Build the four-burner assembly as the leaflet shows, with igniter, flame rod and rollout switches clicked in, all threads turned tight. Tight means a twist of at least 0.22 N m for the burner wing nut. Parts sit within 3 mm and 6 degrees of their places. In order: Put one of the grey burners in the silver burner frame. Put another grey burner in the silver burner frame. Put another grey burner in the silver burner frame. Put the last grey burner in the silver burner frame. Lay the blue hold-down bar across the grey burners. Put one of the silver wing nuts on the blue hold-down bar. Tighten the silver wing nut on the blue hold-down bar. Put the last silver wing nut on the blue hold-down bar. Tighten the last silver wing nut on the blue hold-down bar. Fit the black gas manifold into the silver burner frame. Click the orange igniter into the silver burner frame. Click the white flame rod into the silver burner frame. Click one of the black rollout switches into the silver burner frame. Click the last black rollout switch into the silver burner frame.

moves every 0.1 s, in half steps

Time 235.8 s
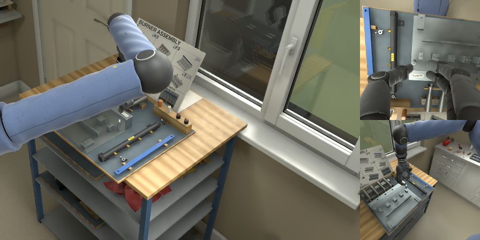C538 R469770607488599493424495564032t500472676i515527678m485527678e500662507

R490502512500498500500e511536513
hold
R496496497500500500500
hold
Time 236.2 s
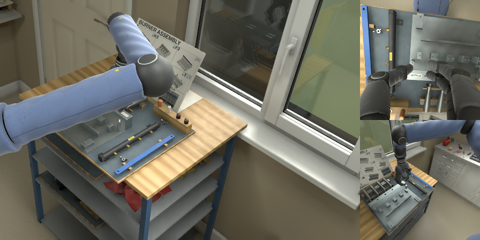C538 R468770608489599493423495564033t500472676i515527678m485527678e501666509

hold
R499498498
B500501501
R498496496
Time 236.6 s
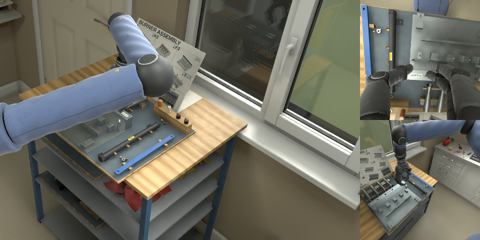C538 R468771608488599493423495564033t500472676i515527678m485527678e501666509

R501496497 B500501501
R502498495500502500500 B499501502
R504498494 B499501503
R504496494 B499501503
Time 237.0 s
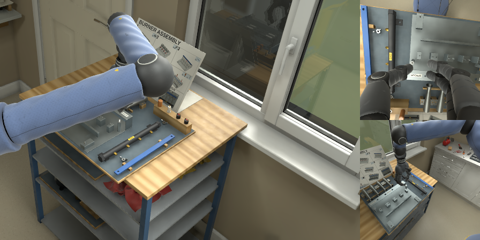C538 R468770608488599493423495564033t500472676i515527678m485527678e501666509

R507496492 B500501503
R506498490500502500500 B500502503
R506498490 B499502504
R508498489 B499502504
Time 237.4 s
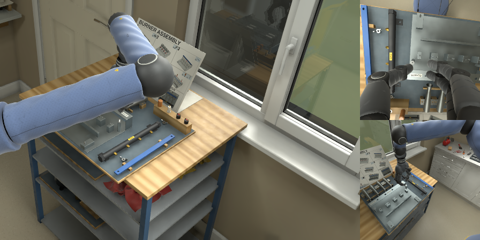C538 R468771608488599493423495564033t500472676i515527678m485527678e501666509

R509496487500502500500 B499502505
R511496486 B499503505
R510498488499502498500 B499503506
R512498487499502498500e508510485 B499503506
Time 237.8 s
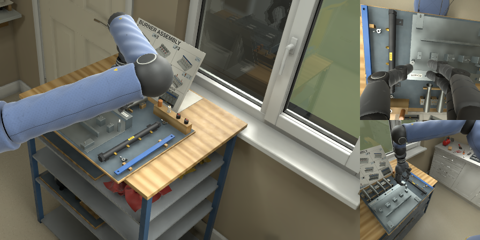C538 R468771608488599493423495564033t500472676i515527678m485527678e500665509

R512496485500502500500e509514482 B499503506
R513496482500504500500 B499503506
R513496482 B499503507
R513498482500502500500 B498504507
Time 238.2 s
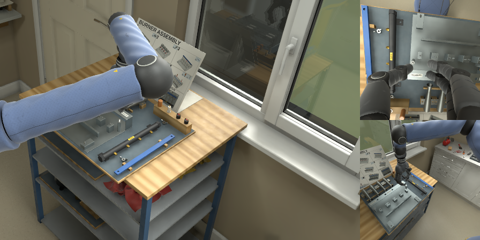C538 R469770607488599493423495564033t500472676i515527678m485527678e500667508

R515498481500502500500 B498504508
R517496480500504500500 B499504508
R517496480 B499504508
R521500478500504500500 B498504508
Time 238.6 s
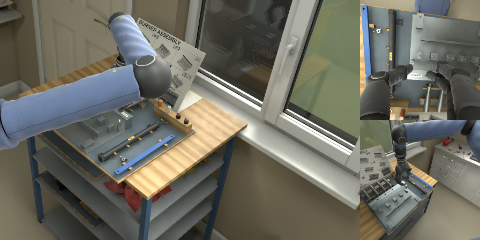C538 R468770608488599493423495564033t500472676i515527678m485527678e499667508

R520498477499504498500e510510475 B498504509
R521496476499504498500e510512475 B498505510
R520498477500504500500e510512475 B498505510
R521498476500504500500e510510470 B498505510
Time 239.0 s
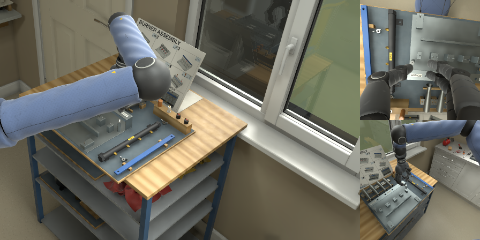C538 R468771608488599493423495564033t500472676i515527678m485527678e499668508

R523496475500504500500e510510470 B498505510
R524498472499504498500 B498505510
R524496472499504498500 B498505511
R524496472500504500500 B498505511
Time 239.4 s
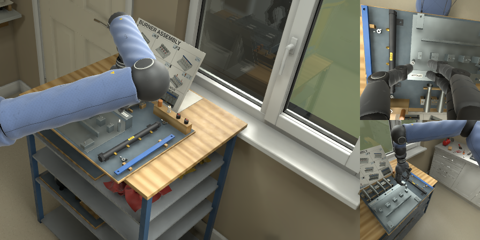C538 R469770607488599493423495564033t500472676i515527678m485527678e498669508

R525496474500504500500 B498506511
R526498471500504500500 B498506511
R526498471499506498500e511514468 B498506512
R527498469 B498506512
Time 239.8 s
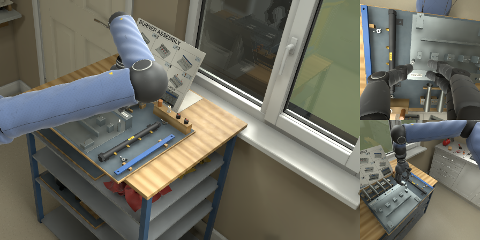C538 R468770608488599493423495564033t500472676i515527678m485527678e497670507

R527498469500504500500 B497506512
R529496468500506500500 B497506512
R529496468500506500500 B498506513
R529496468499504498500 B498506513
